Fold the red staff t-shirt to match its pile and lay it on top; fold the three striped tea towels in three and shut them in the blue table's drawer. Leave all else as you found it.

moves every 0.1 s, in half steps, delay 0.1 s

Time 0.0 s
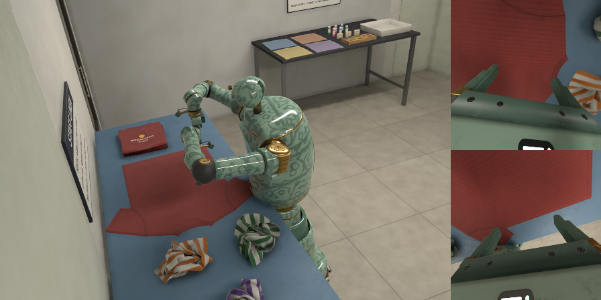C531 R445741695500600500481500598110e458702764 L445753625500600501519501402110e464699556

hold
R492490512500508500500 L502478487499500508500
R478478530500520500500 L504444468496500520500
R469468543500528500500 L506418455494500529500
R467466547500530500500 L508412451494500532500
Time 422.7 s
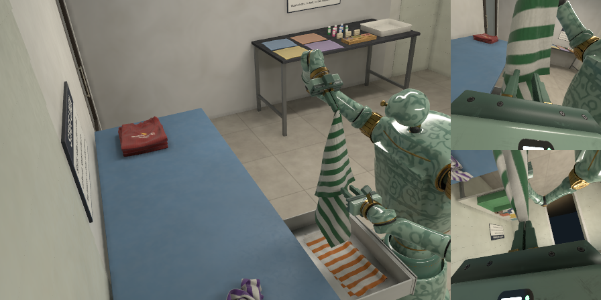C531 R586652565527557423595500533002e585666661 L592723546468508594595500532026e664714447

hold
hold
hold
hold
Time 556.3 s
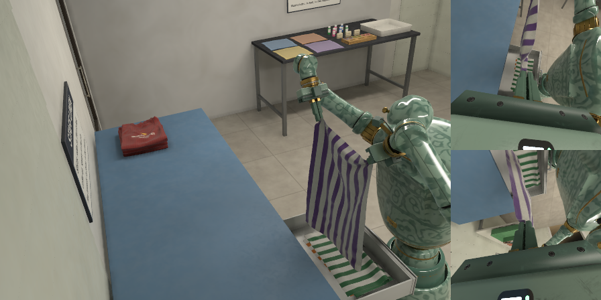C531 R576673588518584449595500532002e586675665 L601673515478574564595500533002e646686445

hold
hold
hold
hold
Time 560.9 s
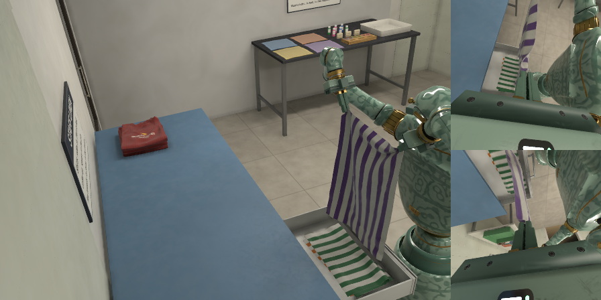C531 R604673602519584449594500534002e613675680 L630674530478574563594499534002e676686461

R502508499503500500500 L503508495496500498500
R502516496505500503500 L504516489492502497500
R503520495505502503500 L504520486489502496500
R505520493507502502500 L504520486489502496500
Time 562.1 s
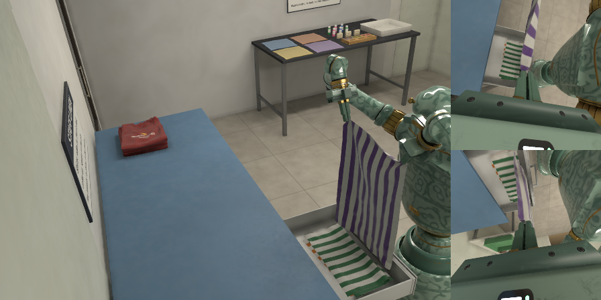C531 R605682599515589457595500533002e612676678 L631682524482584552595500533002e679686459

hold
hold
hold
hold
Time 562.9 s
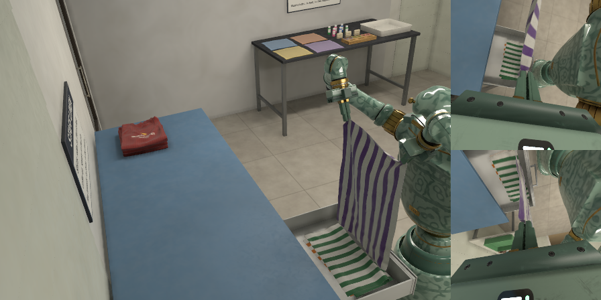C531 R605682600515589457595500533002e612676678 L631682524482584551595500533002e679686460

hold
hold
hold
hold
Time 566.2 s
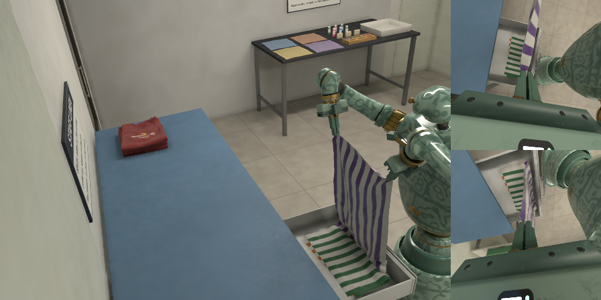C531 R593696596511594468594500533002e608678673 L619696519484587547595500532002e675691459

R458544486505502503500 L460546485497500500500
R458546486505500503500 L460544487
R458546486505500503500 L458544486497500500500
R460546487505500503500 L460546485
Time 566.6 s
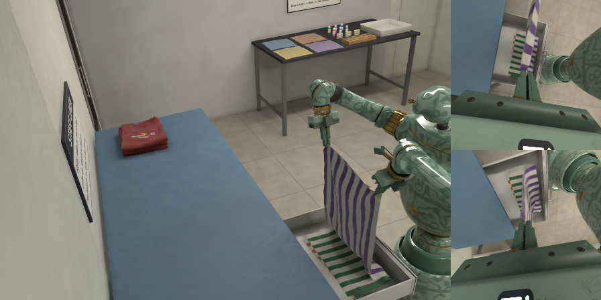C531 R584706593510595472595500532002e605681669 L610706516485588546595500532002e672695460

R463542488504500502500 L463542485497500500500
R464538489504500502500 L465540488497500500500
R467538489 L467538489497500500500
R467538489503502503500 L468538488496500498500
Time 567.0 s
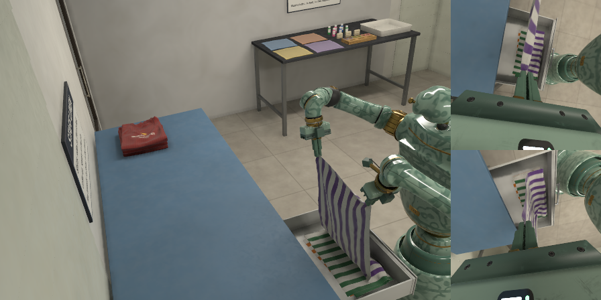C531 R575715590509597476594499533002e602684664 L602715513485589544595500532002e669698461

R467538489503502503500 L468538488
R467538489504500502500 L467538489497500500500
R467538489504500502500 L465538488497498500500
R465538488504500502500 L465538488496498501500
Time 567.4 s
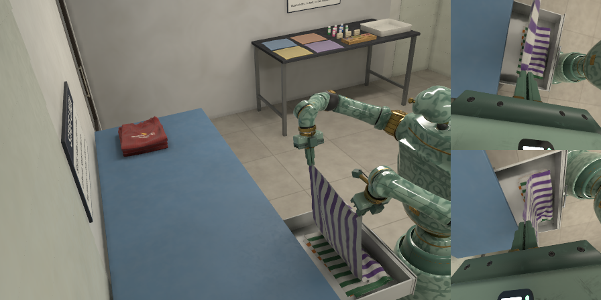C531 R568724588508597478595499532002e599687660 L594724510486590542595499532002e665701464

R467538489503500503500 L468538488496500501500
R470536489503500503500 L471534491
R482522495 L481522493
hold
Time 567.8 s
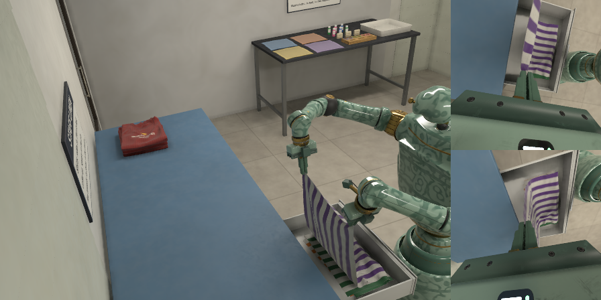C531 R561732585507598480595500532002e597690654 L587732508486590540595500532002e661703466

hold
hold
R500498500
hold
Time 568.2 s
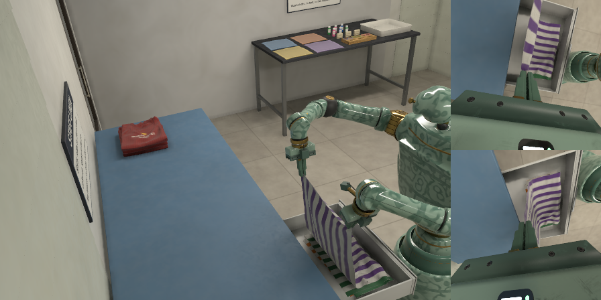C531 R560733585507598480595500532002e597691654 L586733508486591540595501532002e660704467

hold
hold
hold
hold
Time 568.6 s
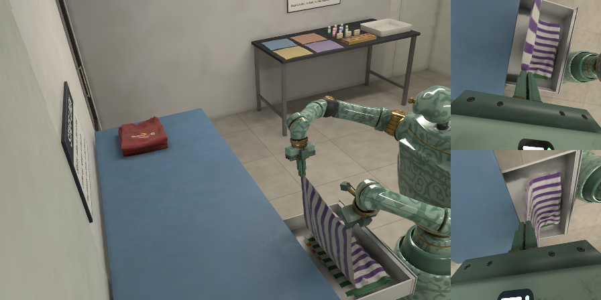C531 R560733585507598480595500532002e597691654 L586733508486591540595500532002e660704467

hold
hold
hold
hold
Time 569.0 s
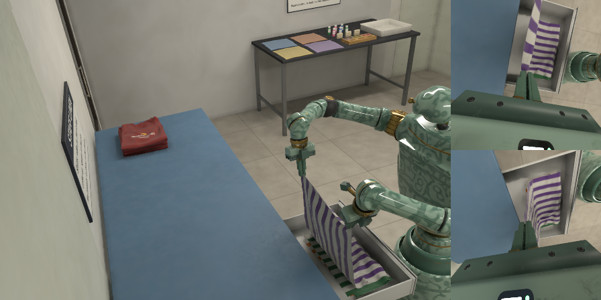C531 R560733585507598480595500532002e597691654 L586733508486591540595500532002e660704467

hold
hold
hold
hold
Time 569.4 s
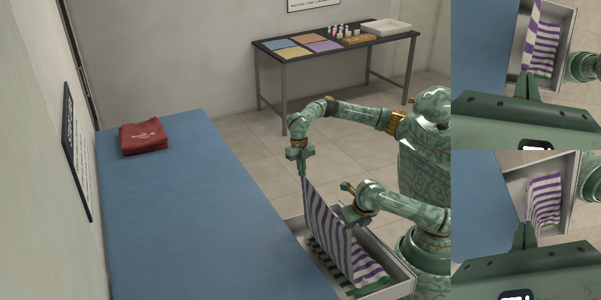C531 R560733585507598480595500532002e597691654 L586733508486591540595500532002e660704467

hold
hold
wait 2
R518502508 L518500508499500498500
R536504517 L536502517
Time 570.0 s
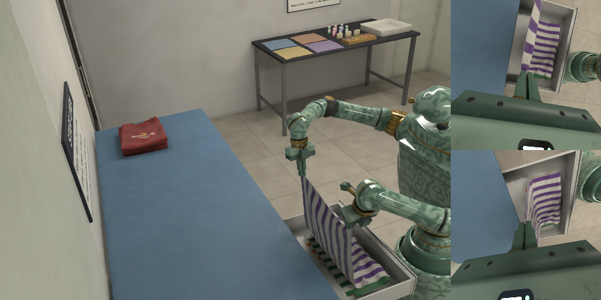C531 R560733585507598480595500532002e597691654 L586733508486591540595500532002e660704467

R545502521 L545502521499500498500
R544502520 L544502520499500498500
R541504520 L543504518499500498500
R541508520 L543506518499500498500
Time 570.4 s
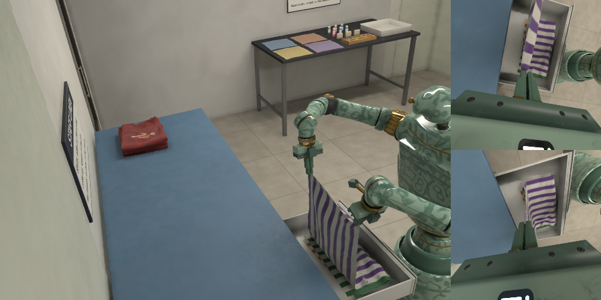C531 R569734589506598480595501532002e598692661 L595734512487591539594500533002e665705463

R543516518502500499500 L543514518499500498500
R543526516 L543526516497500497500
R540534513503500500500 L542534514
R539534514 L542534514496502498500
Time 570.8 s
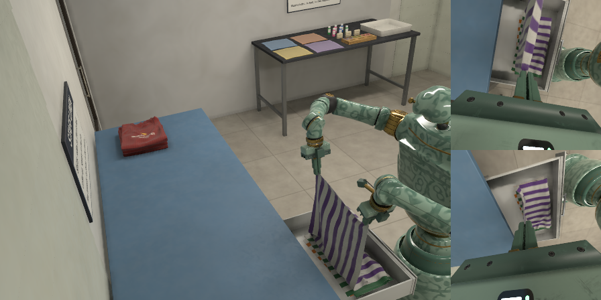C531 R577738593506598481595500532002e600694668 L604738515487592537594500533002e670707460

R540534515503500500500 L542532514
R540534515 L542532514496500498500
R542534514503500500500 L542534514
R542534514 L540534513497500500500
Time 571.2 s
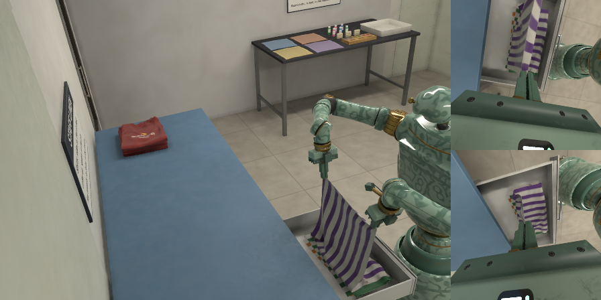C531 R586746596506598483595500532002e601698673 L612746518488593534594500533002e674711457

R539536514503500500500 L540536513497500500500
R536538514 L537538512497500497500
R536540514 L537540512497500497500
R535540512503500500500 L537540512
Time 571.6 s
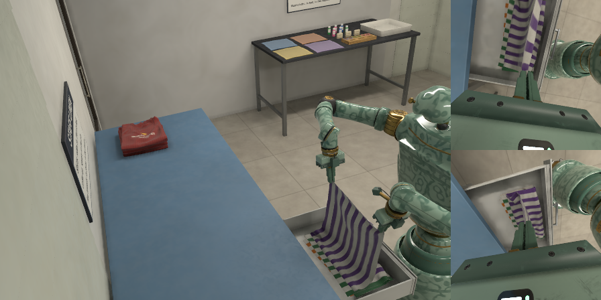C531 R594754598505599484595500532002e603702677 L620754521489594533594499533002e678715455

R537540512 L537540512497502500500
R537540512e506512513 L536540511
R536542514501500502500 L535540512499500498500
R535540512 L536540514496500498500
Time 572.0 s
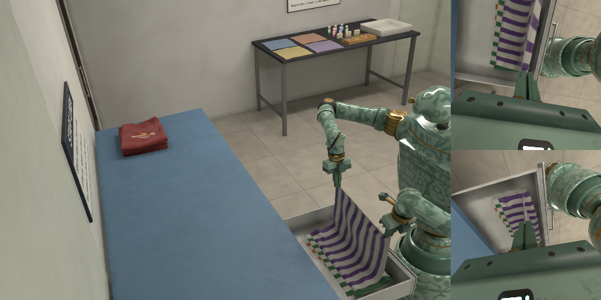C531 R601763601505599486595500532002e604705680 L628763523490594531595500532002e682719454

R535540512503500500500 L537540512
R533538514 L535536512
R522524507 L522522507499500498500
L508508503
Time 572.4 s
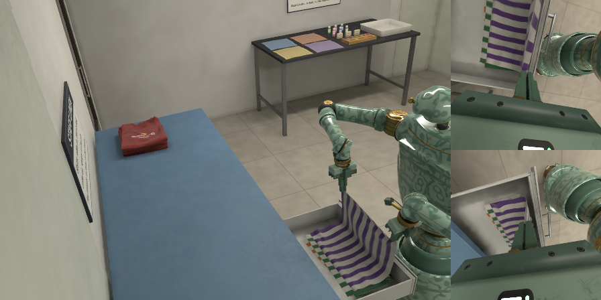C531 R608771603505599487595500532002e605709682 L635771526490595529595500533002e685723453

hold
hold
hold
hold
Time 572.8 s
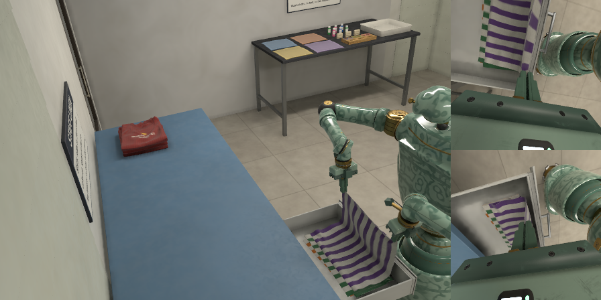C531 R609771603505599487595500532002e605710682 L635771526491595529595499533002e685723453

hold
hold
hold
hold
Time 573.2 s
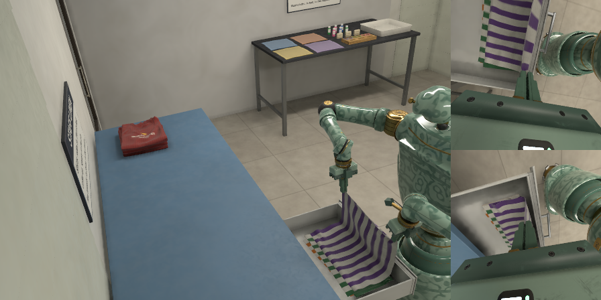C531 R609771603505599487595500532002e605710682 L635771526491595529595499533002e685723453

hold
hold
hold
R498500501 L499500498
R486504496502500499500 L488504495502500499500
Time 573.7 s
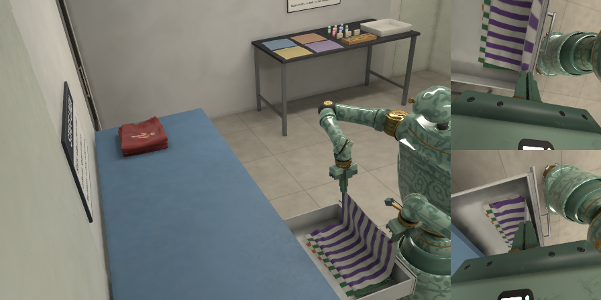C531 R608771603505599487595500533002e605710682 L635771526491595529595499533002e685723453

R474510491502500496500 L475510490502500496500
R467512486500500494500 L468512485502500496500
R467512486500500494500 L468512485502500496500
R468510488502500496500 L470510487502500496500
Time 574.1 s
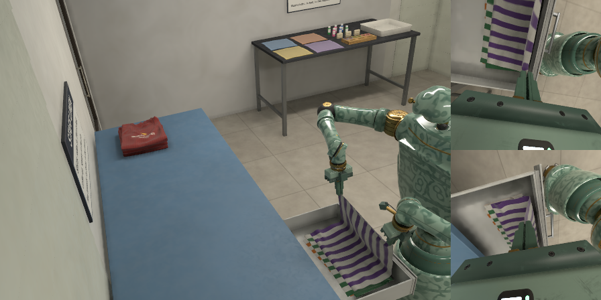C531 R602774601509599488594496533002e603711679 L629774523494595531595496532002e682724454

R467512486503500495500 L468512488502500496500
R461522486503500495500 L464522486502500493500
R456532486503500495500 L458532486502500493500
R456538486503500495500 L457538484502500493500
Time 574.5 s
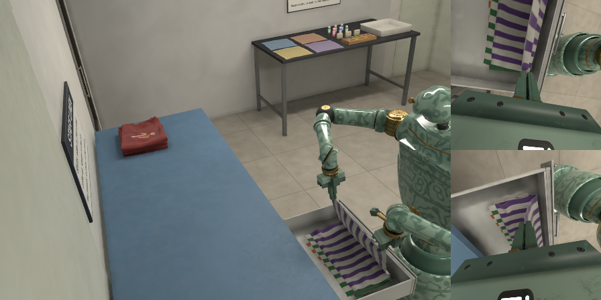C531 R595778598513599490594491533002e601712675 L622777521498595532594491532002e679725456

R456536486503500495500 L457538484499500493500
R454536484503500495500 L458538486499500493500
R454538484503500495500 L458538486500500494500
R461544486505500496500 L463542488500500494500
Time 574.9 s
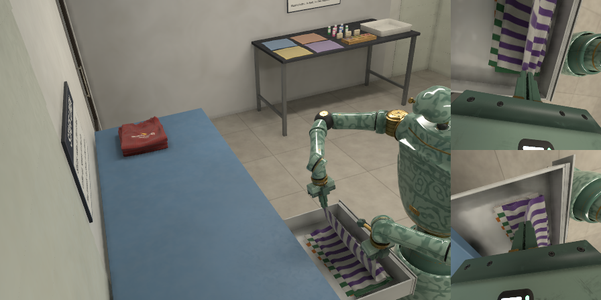C531 R585786595518598492593486533002e597715667 L613786518503595532594486532002e672728460

R465546488506500498500 L468548488500500494500
R468548488506500498500 L470550489499500496500
R468550488504500499500 L470550489499500496500
R468552491504500499500 L470550489
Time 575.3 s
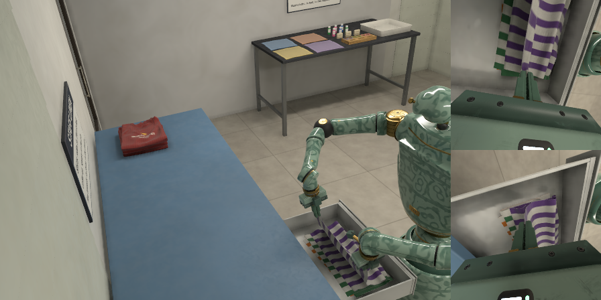C531 R578796592521598496593481532002e595720657 L606796515508594533593481532002e666732465

R468548491503500497500 L471548491500500497500
R476540491 L478542493500500497500
R485532495502500499500 L485534495499500498500
R489530496 L489528496497500500500
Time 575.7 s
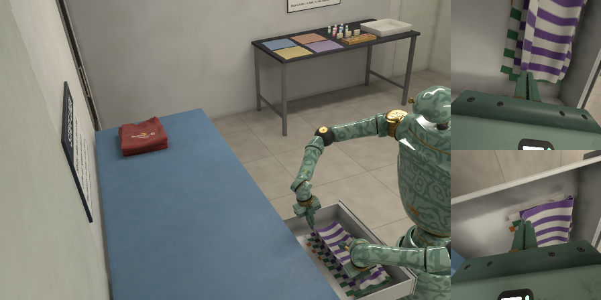C531 R572806590523597498592479532002e595726649 L600806513510594533592479532002e661736471

R489528496 L492528497499500498500
R489530496 L492530497499500498500
R489526496500500500500 L492528497499500498500
R495516497 L493516498
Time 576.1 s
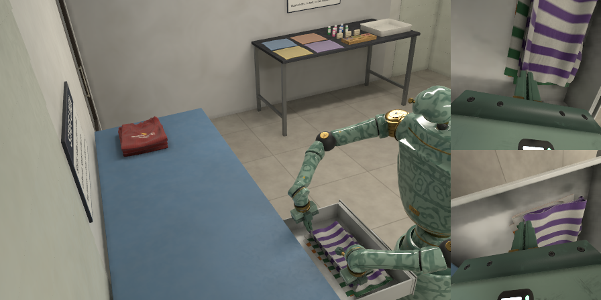C531 R569812589523597499592478532002e595730644 L598812512511594532592478532002e658739475

hold
hold
hold
hold
hold
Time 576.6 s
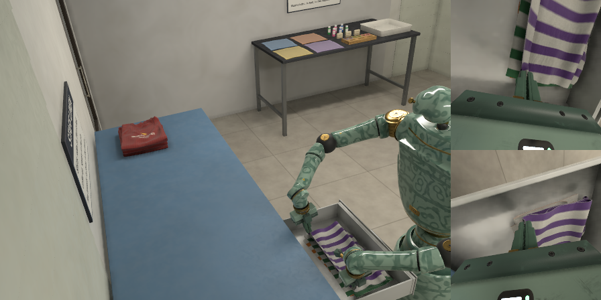C531 R568814589523597499592478532002e595731642 L597814512511594532592478532002e657740476

hold
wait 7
R497498500500500500510 L499500498497500500510
R495498497500500503514 L496500498494502502514
R492500497498500504500 L493498498495502504500
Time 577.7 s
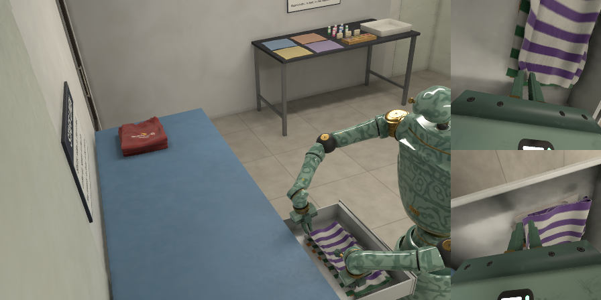C531 R568814589523597499593479532016e595731642 L597814512511595530592479532016e657739477

R493500498497500505508 L492498499495502504508
R493498498498500507500 L490498498494500505500
R493498498500500506508 L492498497494500505508
R495498497498498504500 L495498497495500504500
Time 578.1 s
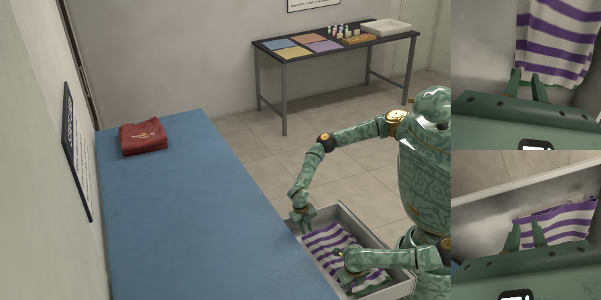C531 R566814588519598497593483532032e595731643 L595814512508596527593483532032e656739477

R495498497497498505500 L493500498495502504500
R493496498497500508500 L490498498492502507500
R490494498496500511500 L489494496489500509500
R490492498495500512500 L490492495489500509500
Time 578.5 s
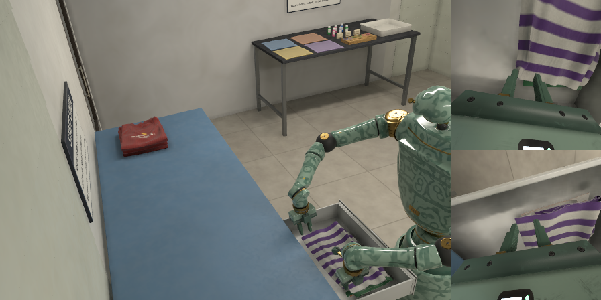C531 R565813588514599496594488533032e595731644 L593813511505597522594488532032e656739477

R492492497495500512500 L490490495489500509500
R492492497496500511500 L489490496491500511500
R493488498496500511500 L490488498491500511500
R500474500 L496474498491500505500
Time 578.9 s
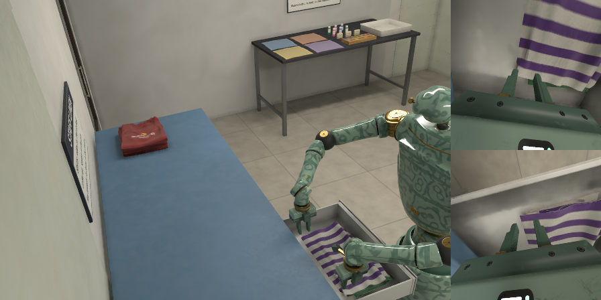C531 R563812587506600493594497533032e595730647 L591812510498599515595497532032e656737476

R506456500 L501458502492500499500
R507448502 L504448502493500498500
R513444502 L508444503493500498500
R522430504497500500500 L518430508497500500500
